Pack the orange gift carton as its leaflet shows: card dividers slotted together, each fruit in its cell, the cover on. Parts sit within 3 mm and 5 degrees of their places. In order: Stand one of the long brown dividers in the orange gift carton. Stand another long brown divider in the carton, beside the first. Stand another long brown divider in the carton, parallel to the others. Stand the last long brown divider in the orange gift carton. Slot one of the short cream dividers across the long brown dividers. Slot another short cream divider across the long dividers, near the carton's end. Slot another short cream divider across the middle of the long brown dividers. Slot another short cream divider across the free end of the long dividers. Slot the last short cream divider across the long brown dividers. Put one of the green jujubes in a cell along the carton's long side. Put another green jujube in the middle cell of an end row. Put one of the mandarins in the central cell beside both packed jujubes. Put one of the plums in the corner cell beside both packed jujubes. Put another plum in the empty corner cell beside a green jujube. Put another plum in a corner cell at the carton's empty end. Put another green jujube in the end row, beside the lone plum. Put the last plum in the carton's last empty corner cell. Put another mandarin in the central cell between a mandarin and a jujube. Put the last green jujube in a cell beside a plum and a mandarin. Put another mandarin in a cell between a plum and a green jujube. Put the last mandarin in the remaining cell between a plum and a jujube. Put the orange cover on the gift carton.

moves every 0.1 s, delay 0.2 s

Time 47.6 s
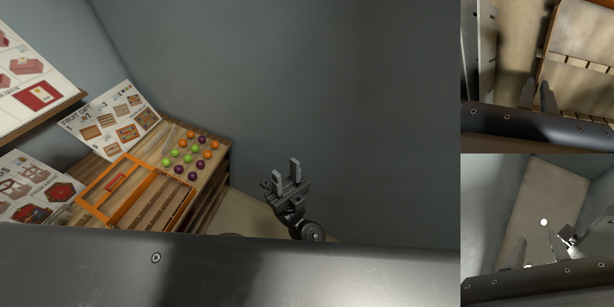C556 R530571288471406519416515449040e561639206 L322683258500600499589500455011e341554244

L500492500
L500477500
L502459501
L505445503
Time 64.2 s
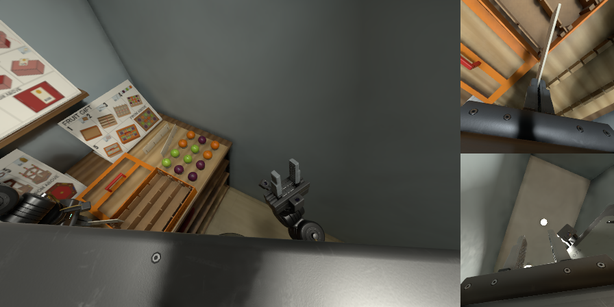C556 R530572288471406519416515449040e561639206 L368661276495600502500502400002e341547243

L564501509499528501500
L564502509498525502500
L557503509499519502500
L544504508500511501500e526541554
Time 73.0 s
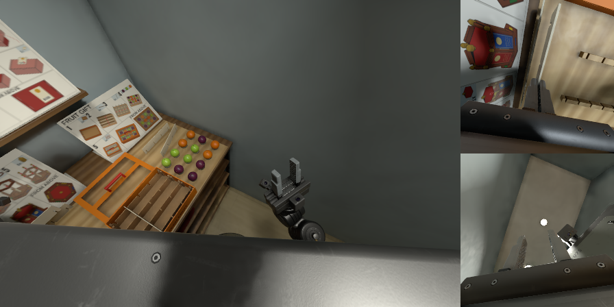C556 R530571288472406519416515449040e561639206 L299664268499600500591500458002e341548244

L560496500499471498500
L560500500499470498500
L559500500499469499500
L560500500499469499500e500498491
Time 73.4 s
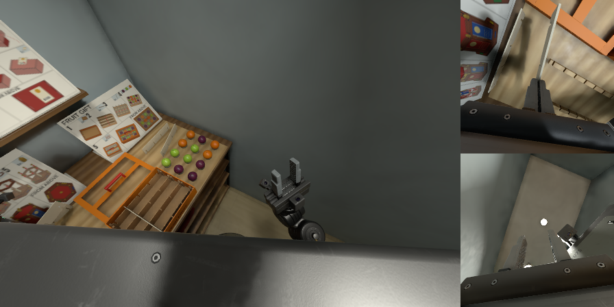C556 R530571288472406519416515449040e561639206 L321659268501600499600499491002e341538237

Re500500500 L560500500498469499500
L559500500498470498500
L559501499498470498500
L558499501498470499500
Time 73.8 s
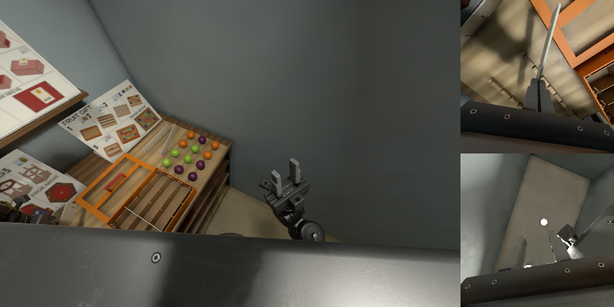C556 R530571288472406519416515449040e561639206 L344660268503600498595498532002e341539235

L559500500498470499500
L559500500498470499500
L560501499497471499500
L560501500497473499500
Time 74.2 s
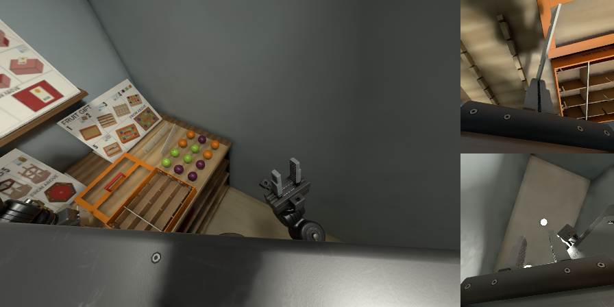C556 R530571288471406519416515449040e561639206 L367660268505600497575498566002e341542238

L556502500498478500500
L547503500499486500500
L533503500
L517502500
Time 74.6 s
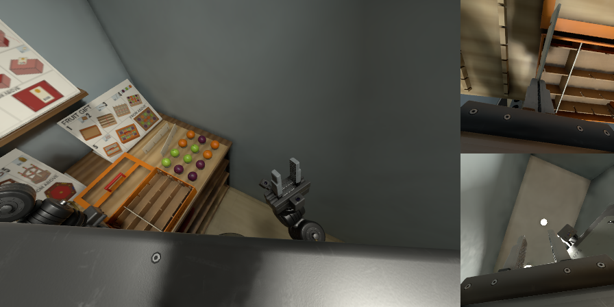C556 R530571288471406519416515449040e561639206 L389660268507600496549500587002e342553248

hold
hold
hold
L500505500499499500500
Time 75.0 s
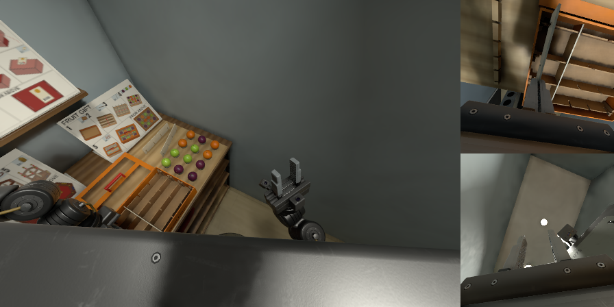C556 R530571288471406519416515449040e561639206 L395661268507600496547500588002e342557251

L500511499
L500513499
L500510500
L498505502
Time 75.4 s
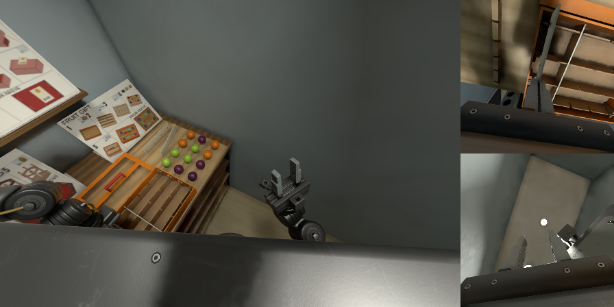C556 R530571288471406519416515449040e561639206 L395663267507600495546501589002e342559252

L497503502
L498505501502500503500
L501509500503500506500
L501512499503500506500
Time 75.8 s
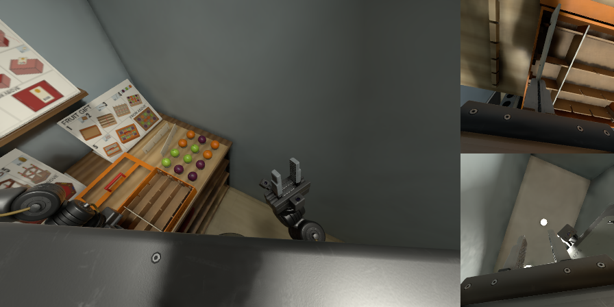C556 R530571288471406519416515449040e561639206 L395666268506600496546501589002e343560253

L501515499
L500521499501500501500
L501527500
L501529500
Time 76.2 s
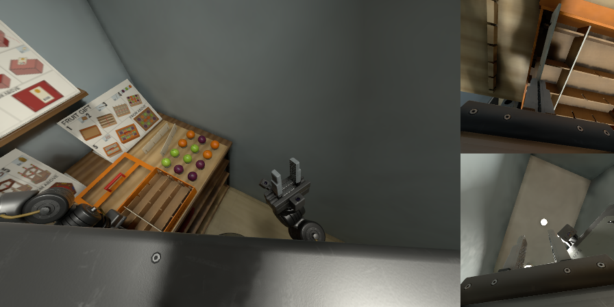C556 R530571288471406519416515449040e561639206 L395671267500600499546501589002e344565255

L500526500
L500517500
hold
hold
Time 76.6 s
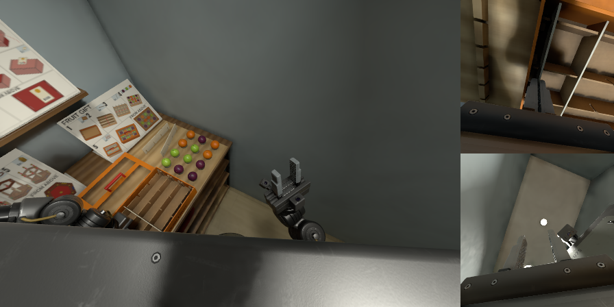C556 R530571288471406519416515449040e561639206 L395681268501600499546500589002e346571257

L500500500
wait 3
L500500500500500500510
L500500500500500500508
hold
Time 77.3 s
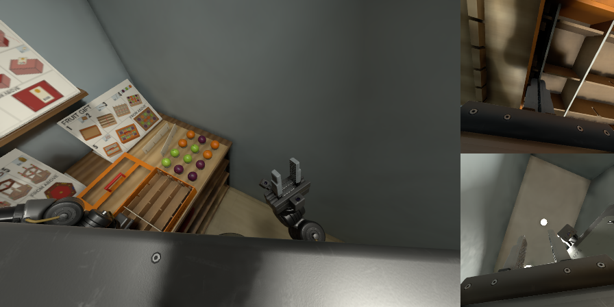C556 R530571288471406519416515449040e561639206 L395682268501600499546500589002e346571257

hold
L500499500
L501488500
L499474500500499501500
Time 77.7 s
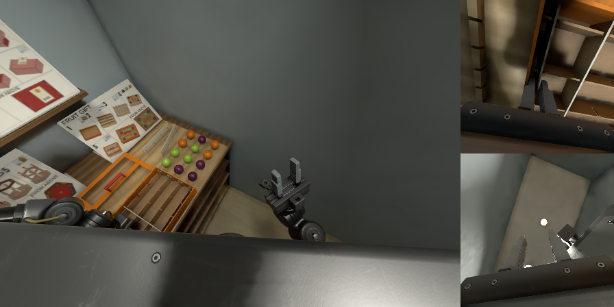C556 R530571288471406519416515449040e561639206 L395682268501600499546500589010e346571257

L485464499500495501500
L466464497500490501500
L447474495500481500500
L438487495500474500500
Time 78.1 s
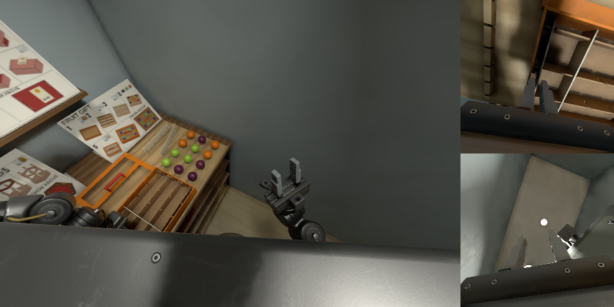C556 R530571288472406519416515449040e561639206 L389670267500600499540501591010e342560251

L434496495500470500500
L434499496500469500500
L433500496500468500500
L434500495500468500500
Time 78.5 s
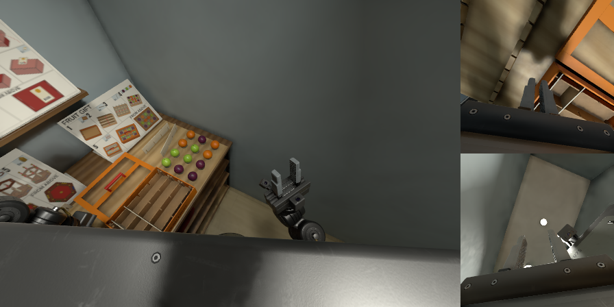C556 R530571288471406519416515449040e561639206 L365667266500600499504501600010e341545242

L434499495500468501500
L434499495500468501500
L434500495500468501500e500501496
L434500495500468501500e499509499
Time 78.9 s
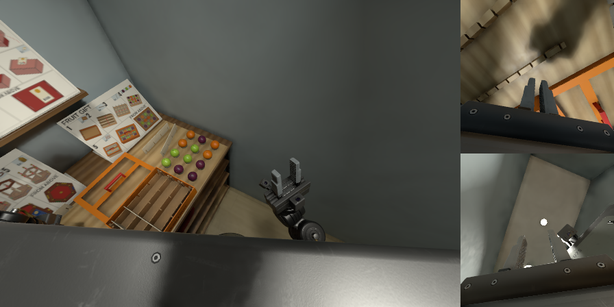C556 R530571288471406519416515449040e561639206 L340667264500600499462501592010e341540239

L435500496500469501500
L434499496500469501500
L435502495500471501500
L434502495500474501500
